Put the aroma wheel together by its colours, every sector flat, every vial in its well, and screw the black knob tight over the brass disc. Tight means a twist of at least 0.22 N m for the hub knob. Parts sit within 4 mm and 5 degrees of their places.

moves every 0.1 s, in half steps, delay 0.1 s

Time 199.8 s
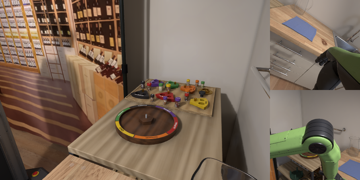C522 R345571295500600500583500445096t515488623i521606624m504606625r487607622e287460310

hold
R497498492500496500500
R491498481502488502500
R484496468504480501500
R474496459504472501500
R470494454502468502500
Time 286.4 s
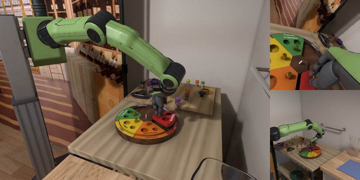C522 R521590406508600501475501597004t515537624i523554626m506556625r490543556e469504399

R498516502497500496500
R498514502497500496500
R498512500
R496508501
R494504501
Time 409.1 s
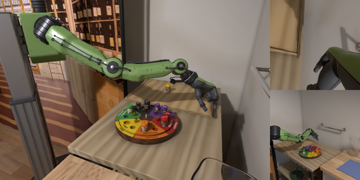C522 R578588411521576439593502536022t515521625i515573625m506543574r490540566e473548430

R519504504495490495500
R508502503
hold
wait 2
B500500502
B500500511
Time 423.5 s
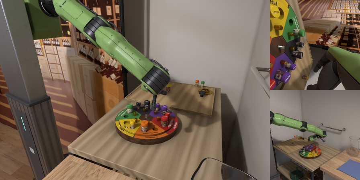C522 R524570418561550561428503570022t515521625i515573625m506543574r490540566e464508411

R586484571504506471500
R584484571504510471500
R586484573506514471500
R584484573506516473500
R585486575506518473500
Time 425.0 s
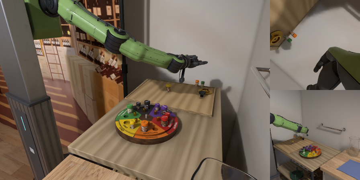C522 R588551474599498512488512599023t515521625i515573625m506543574r490540566e477519435

R553470576517536508500
R548464572516536512500
R544462569516534514500
R537460568517532518500
R531458566517530520500
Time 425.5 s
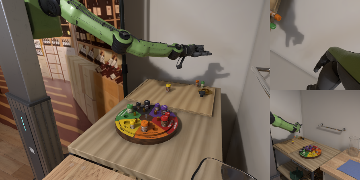C522 R601542491598506481519498598023t515521625i515573625m506543574r490540566e481522453

R523456564515528524500
R518454560514526526500
R510450559514524528500
R506448558514522530500
R497446555512518533500
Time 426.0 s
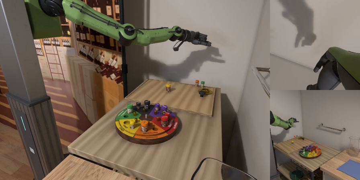C522 R606531506587531461542493590023t515521625i515573625m506543574r490540566e486516473

R491444554512514533500
R486446548510512531500
R483452541510508529500
R484462530507504523500
R487470522504502518500
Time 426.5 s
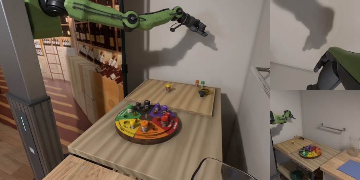C522 R602519518571557457553498585023t515521625i515573625m506543574r490540566e490500489

R492484513503500510500
hold
R500500500500500502500
hold
hold
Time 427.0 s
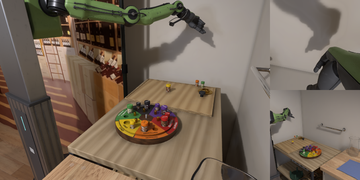C522 R601517520566562458554500584023t515521625i515573625m506543574r490540566e490494492

hold
R498502500e500510498
R498508500e500516498
R500518500e500524498
R500526500e500528500
R500536500e500536498
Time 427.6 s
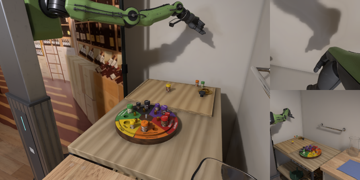C522 R601518520566562458554500584023t515521625i515573625m506543574r490540566e491496493

R500542500e500544498
R500552500e500550498
R500558500e500554498
R500558500e500554498
R500554500e500552498
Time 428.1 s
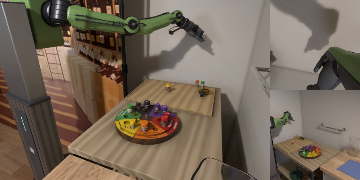C522 R601530520566562458554500584023t515521625i515573625m506543574r490540566e490508493

R498550500e500550500
R498546500e500548500
R500546500e500548500
R500546500e500548500
R500546500e500548500
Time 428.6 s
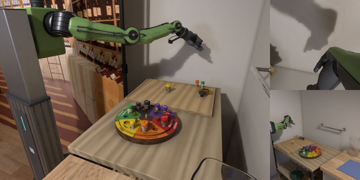C522 R601544520566562458554500584023t515521625i515573625m506543574r490540566e490520492

R500546500e500548500
R500548500e500548500
R500548500e500550500
R498548500e500550500
R498546500e500550500
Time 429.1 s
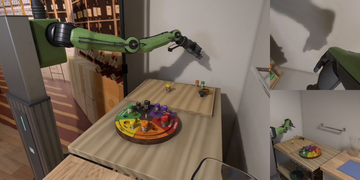C522 R601556520566562458554500584023t515521625i515573625m506543574r490540566e490533492

R500546500e500548500
R500544500e500546500
R500546500e500548500
R500548500e500550500
R500548500e500550500
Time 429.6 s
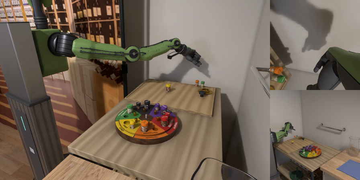C522 R601568520566562458554500584023t515521625i515573625m506543574r490540566e490545492

R500548500e500550500
R500546500e500550500
R498548500e500550500
R498546500e500548500
R500542500e500546500
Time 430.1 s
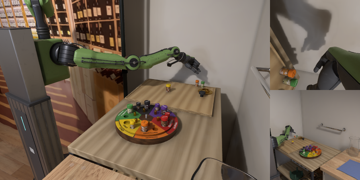C522 R601581520566562458554500584023t515521625i515573625m506543574r490540566e490558492

R500532500e500540500
R500522500e500528498
R500512500
hold
hold
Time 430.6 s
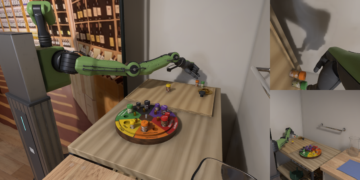C522 R601588520566562458554500584023t515521625i515573625m506543574r490540566e491566493

hold
R498512502
R498522500
R498530500
R500530500
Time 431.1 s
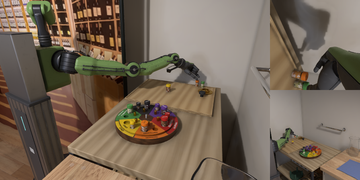C522 R601590520566562458554500584023t515521625i515573625m506543574r490540566e490567492

R500526500
R500520500
hold
hold
hold
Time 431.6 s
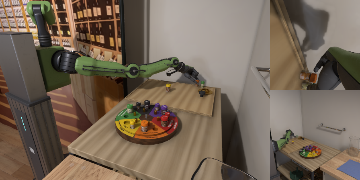C522 R601596520566562458554500584023t515521625i515573625m506543574r490540566e490569492

Rt500505500i500496500
Rt500506500i500495500
Ri500495500
Rt500505500i500495500
Rt500505500i500495500
Rt500505500i500494500
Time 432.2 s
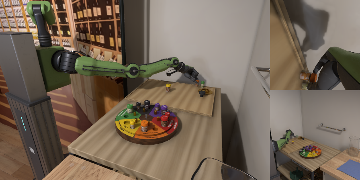C522 R601596520566562458554500584013t515527625i515567626m506543574r490540566e490569492

Rt499504500i500494500
Rt500502499i500497499
Rt500506498i501493498m500500499r500500499
Rt501511497i502490497m500500497r500500497
Rt501511497
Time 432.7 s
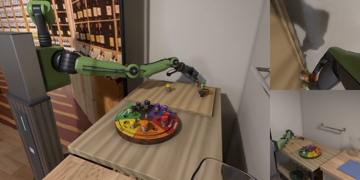C522 R601596520566562458554500584009t515530624i515563626m506544574r490540566e490569492

Rt501511497i501490497m500500497r500500497
R500496500m500500497r500500497
R500474500m500500497r500500497
R500446498
R499418494502502498500m500500497r500501497
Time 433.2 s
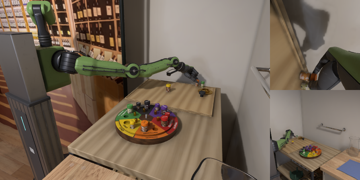C522 R601594520566562458554500584007t515531624i515563626m507544569r490540561e490568492

R498404484503504496500
R495404464507510489500m500500497r500501497
R493412446511514480500
R490430437515516474500m500501497r500501499
R488444437516514470500
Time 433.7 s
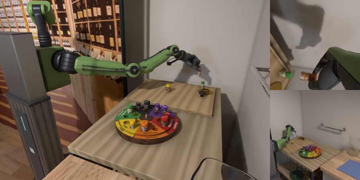C522 R600572514568559456558492581007t515531624i515563626m507544565r490542557e492568487

R483456446514508466500r500501499
R479462450513502464500
R476468459511496462500
R475470465507488465500
R473478477504482467500
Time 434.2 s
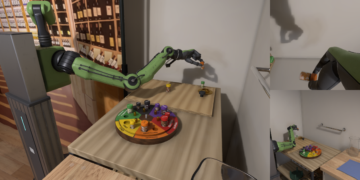C522 R596560501581542459556464575008t515531624i515563626m507545563r490543556e490579465

R472482488498474472500
R471492498493470479500
R473498508490466485500
R472504516487464492500
R473506522485464496500
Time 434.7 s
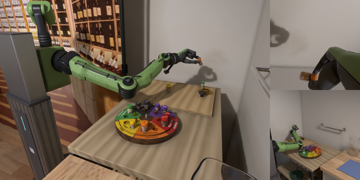C522 R590555499595521479528456585008t515531624i515563626m507545563r490543556e486573438

R471508526484466500500
R471508528482466502500
R472508532480466505500
R472508532481466507500
R470508534483466510500
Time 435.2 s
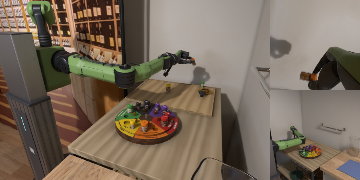C522 R583557507598519506500470595008t515531624i515563626m507545563r490543556e485555428

R468506535483466510500
R464506535482466513500
R460506536482466513500
R458504534483468512500
R454504532483468512500
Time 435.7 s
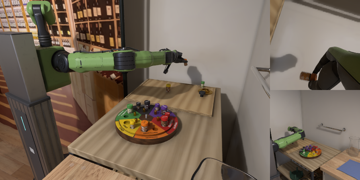C522 R574560516590531531473484595008t515531624i515563626m507545563r490543556e485537430

R450502531484468514500
R445502529484466514500
R441500528486466514500
R437498525485466512500
R432498523487466512500
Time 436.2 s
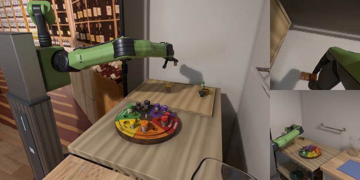C522 R560561525573546550448492585008t515531624i515563626m507545563r490543556e485526435

R430498519487464512500
R427496516487464510500
R427496514489466510500
R433496511491470509500
R442496506491474507500
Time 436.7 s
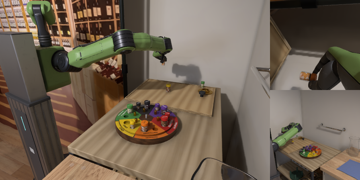C522 R541561530551559563425495566008t515531624i515563626m507545563r490543556e484520438

R456496504493480505500
R468498502494486503500
R482498502498492502500
hold
hold
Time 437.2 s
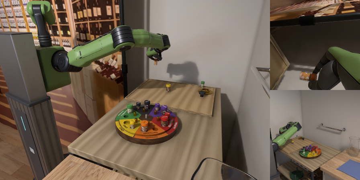C522 R530560532538564567415495553008t515531624i515563626m507545563r490543556e483516440

R500500500
R500500500
B500500495
B500500485
B500500472
B500500461
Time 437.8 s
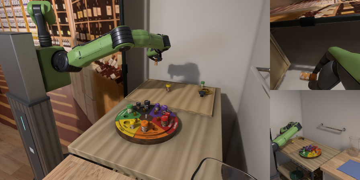C522 R532561528539564566417495555008t515531624i515563626m507545563r490543556e483517438

R501498496 B500500451
B500500442
B500500434
B500500427
R500500500 B500500422
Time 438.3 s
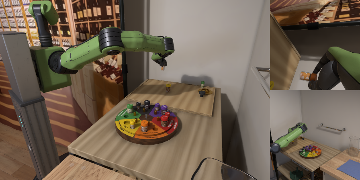C522 R538560494551564557429494570008t515531624i515563626m507545563r490543556e474517418

B500500419
R500500500 B500500417
B500500416
B500500417
B500500419
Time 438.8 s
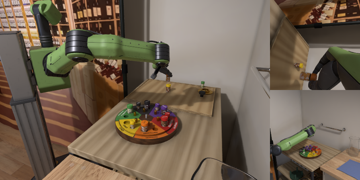C522 R535561443566564540452494588008t515531624i515563626m507545563r490543556e452517389

B500500424
B500500430
B500500438
B500500447
B500500457
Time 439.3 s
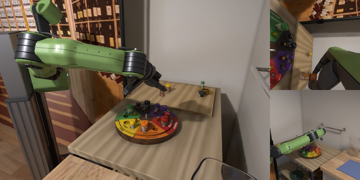C522 R521561402574564522476494597008t515531624i515563626m507545563r490543556e425517370

R501500504 B500500467
B500500478
R501500504498500500500 B500500490
hold
R501500504
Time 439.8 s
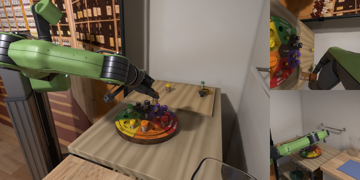C522 R513561389575564515484495599008t515531624i515563626m507545563r490543556e413517364

hold
hold
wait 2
R500502500
R500504500
hold
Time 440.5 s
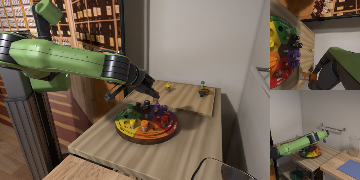C522 R514561389575564515484495599008t515531624i515563626m507545563r490543556e414517364

hold
hold
R501524504
R503548506498500498500
R503576506498504498500
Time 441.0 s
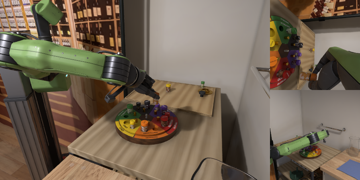C522 R514563389575564515484495599008t515531624i515563626m507545563r490543556e414517364

R503586504500508498500
R499588504500508498500
R498574502498508498500
R498556502496506499500
R500540502496506499500
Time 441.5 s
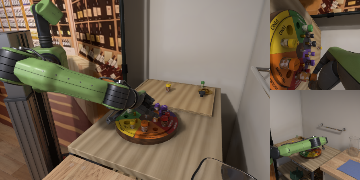C522 R514583390577563510489497599008t515531624i515563626m507545563r490543556e415527361

R500522502
hold
hold
hold
R500500500
R500506500
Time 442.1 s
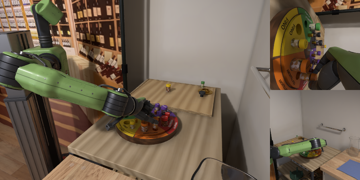C522 R514588390578562507492498600008t515531624i515563626m507545563r490543556e415529360

R500510500
R500512500498502500500
R500510500498504498500
R500512502
R500512502
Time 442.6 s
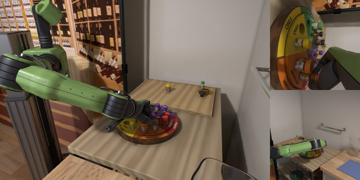C522 R514591390578562505494499600008t515531624i515563626m507545563r490543556e415530360

R500512502500502500500
R500508500498504500500
hold
R498502502
R500502502
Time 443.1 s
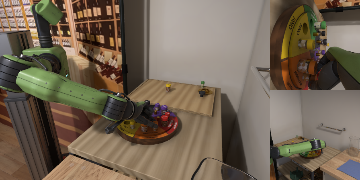C522 R514593390578562503496500600008t515531624i515563626m507545563r490543556e414531360

hold
Rt502509498
Rt501504499i501495499
R500498500t499500500i500501500
R500496500502498500500t500499500i500502500
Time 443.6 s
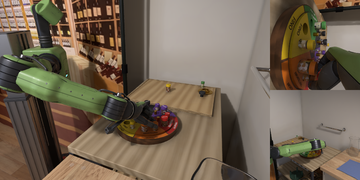C522 R514593390578562503496500600009t516530624i515563626m507545563r490543556e414531360

R500494500t500497500i500503500
R502484500502498502500t500496500i500503500
R502468500502496502500t500492500i500508500m500499503r500499503
R500460502504494501500m500499506r500498506
R498462502504494501500t500496500i500504500m500500506r500498508
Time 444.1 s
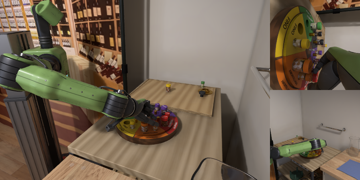C522 R514589390578563507493498600019t515524625i515570626m507544564r490542557e415530360

R500474500502496502500m500500506
R500488500m499500505r500500504
Rm499500504
Rm500500502
Rm500500502r500500501
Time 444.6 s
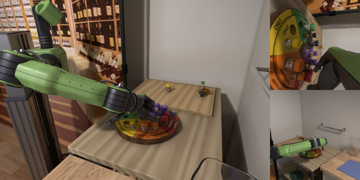C522 R514584390577563510491496599022t515521625i515573626m506544574r490541566e415527361

Rm500500501
hold
R500500500
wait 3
B500500505
B500500514
R500500500 B500500526
R500500502 B500500536
R501500504 B500500546
